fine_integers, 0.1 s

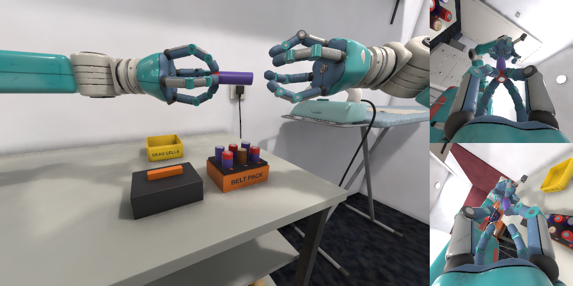R 459 -68 223, -1 100 1, -26 1 -97, 37, tips 0 -25 123, 25 0 123, 0 25 123, -25 0 123. L 461 36 210, 1 -100 -1, 96 1 28, 14, tips 0 14 120, 14 0 119, 0 -13 120, -14 0 120. Base. Head 5 18. Camera 171 8 184, 95 8 -31, 9 -100 0
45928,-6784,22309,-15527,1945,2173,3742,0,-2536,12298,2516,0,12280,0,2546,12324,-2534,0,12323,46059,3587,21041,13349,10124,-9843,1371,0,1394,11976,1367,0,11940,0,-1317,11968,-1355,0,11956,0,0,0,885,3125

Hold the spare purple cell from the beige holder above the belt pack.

45918,-6768,22307,-15525,1944,2175,3759,0,-2542,12275,2550,0,12290,0,2571,12278,-2536,0,12301,46074,3556,21084,13281,10107,-9886,0,0,-965,10126,-1916,0,9073,0,2033,9031,1979,0,9030,5,-1,-1,880,3126
